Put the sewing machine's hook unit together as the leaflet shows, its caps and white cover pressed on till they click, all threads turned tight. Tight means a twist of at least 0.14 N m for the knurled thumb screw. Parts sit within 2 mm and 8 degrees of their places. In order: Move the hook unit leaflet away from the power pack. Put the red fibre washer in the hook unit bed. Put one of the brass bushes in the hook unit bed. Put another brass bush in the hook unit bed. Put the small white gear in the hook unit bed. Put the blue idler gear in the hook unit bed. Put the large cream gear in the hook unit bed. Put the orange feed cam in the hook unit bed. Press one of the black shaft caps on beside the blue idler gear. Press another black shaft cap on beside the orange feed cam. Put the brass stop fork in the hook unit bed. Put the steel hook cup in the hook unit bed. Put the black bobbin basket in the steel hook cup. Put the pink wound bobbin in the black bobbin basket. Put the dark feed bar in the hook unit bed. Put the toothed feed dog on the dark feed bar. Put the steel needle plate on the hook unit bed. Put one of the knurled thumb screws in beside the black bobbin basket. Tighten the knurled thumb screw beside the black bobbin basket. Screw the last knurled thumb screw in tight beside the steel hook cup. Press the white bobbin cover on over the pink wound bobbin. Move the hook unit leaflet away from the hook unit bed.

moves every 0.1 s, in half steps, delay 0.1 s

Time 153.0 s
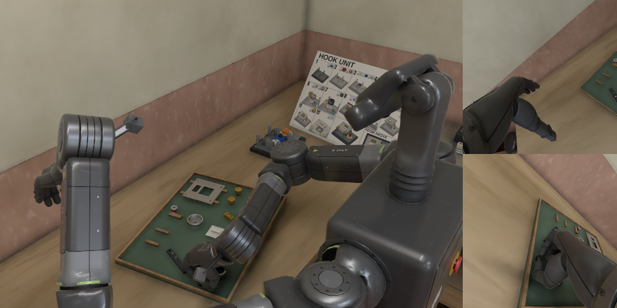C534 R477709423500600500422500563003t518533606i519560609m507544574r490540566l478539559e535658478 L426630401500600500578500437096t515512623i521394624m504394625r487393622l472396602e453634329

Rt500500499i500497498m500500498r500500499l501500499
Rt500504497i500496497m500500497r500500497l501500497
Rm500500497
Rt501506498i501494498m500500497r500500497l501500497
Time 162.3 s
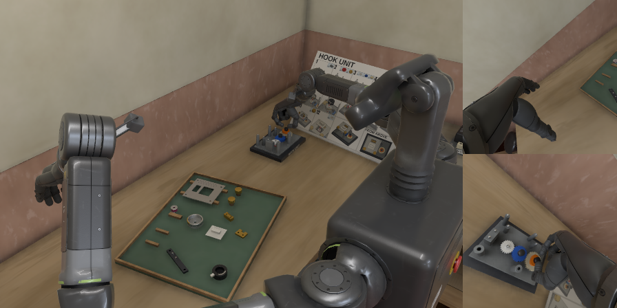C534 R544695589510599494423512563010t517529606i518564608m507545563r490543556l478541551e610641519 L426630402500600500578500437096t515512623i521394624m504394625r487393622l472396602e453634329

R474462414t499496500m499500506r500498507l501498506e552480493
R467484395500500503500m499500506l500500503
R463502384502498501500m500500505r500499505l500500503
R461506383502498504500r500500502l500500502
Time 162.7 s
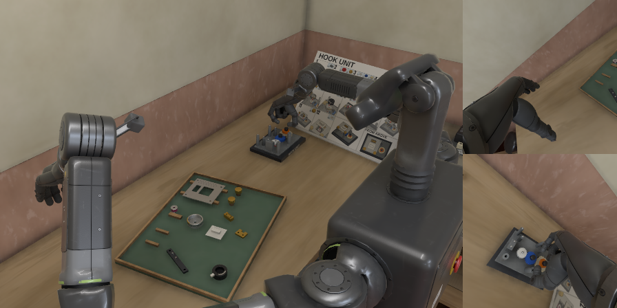C534 R539689573508600495423510563019t517523606i517571608m506544572r490540563l478540557e620638518 L426630402500600500578500437096t515512623i521394624m504394625r487393622l472396602e453634329

R460506382r500500502l501499502
R461504383500500503500l500500501
R461504383500500503500l500500501
R463504384502500504500e493496502
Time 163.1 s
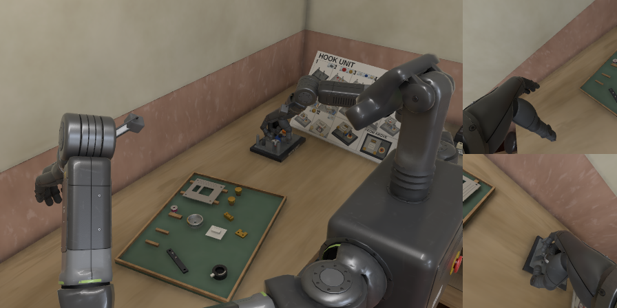C534 R532690553507600496422508562019t516523606i517571608m507544574r490540566l479539559e623639517 L426630402500600500578500437096t515512623i521394624m504394625r487393622l472396602e453634329

R461504383
R461504383502500504500
R463504384
R463506384500500503500
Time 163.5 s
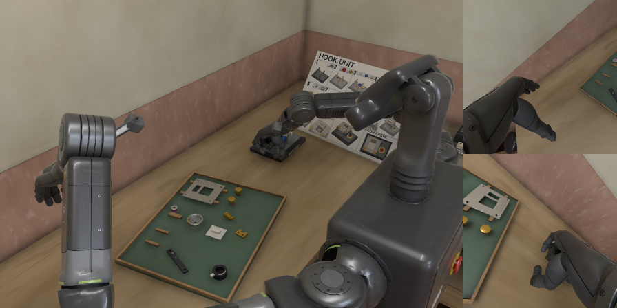C534 R523692528504600498422504563019t516523606i517571608m507544574r490540566l478539559e619639518 L426630402500600500578500437096t515512623i521394624m504394625r487393622l472396602e453635329

R463504384500500503500
R463504384502500504500
R461504386e424510505
R461506383500500503500e413514502
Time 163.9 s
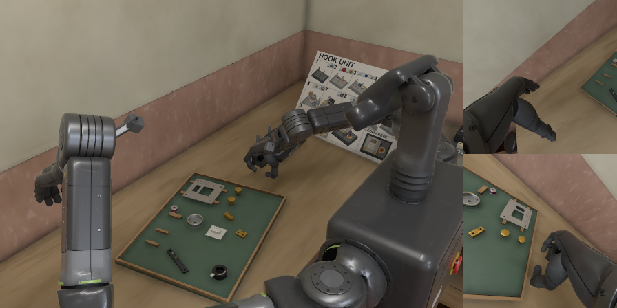C534 R515693506502600499422502563019t516523606i517571608m507544574r490540566l478539559e606642519 L426630401500600500578500437096t515512623i521394624m504394625r487393622l472396602e453634329

R463506384500500503500e403514496
R464506383500498503500e396522488
R463504387503498503500e389516482
R465506391503500503500
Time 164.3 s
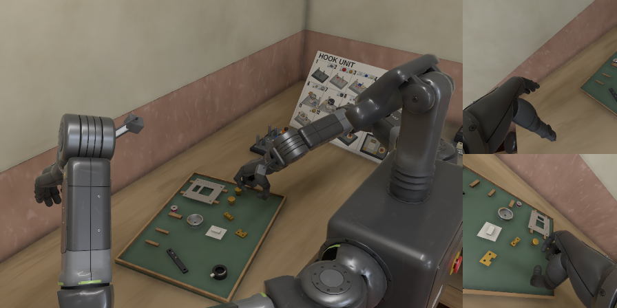C534 R508694483500600500422500562019t516523606i517571608m507544574r490540566l478539559e587646518 L426630401500600500578500437096t515512623i521394624m504394625r487393622l472396602e453634329

R471516406
R478526425500500503500
R487534456
R498538480
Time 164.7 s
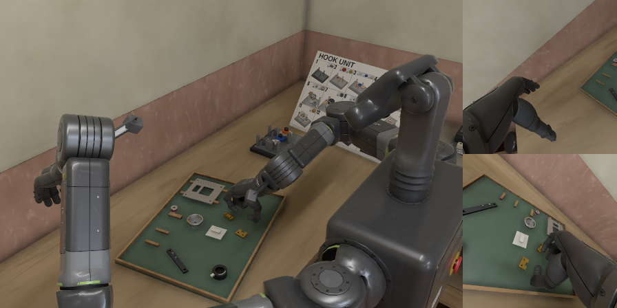C534 R502698466498600501422498562019t516523606i517571608m507544574r490540566l478539559e571651512 L426630401500600500578500437096t515512623i521394624m504394625r487393622l472396602e453634329

R503526497
hold
hold
hold
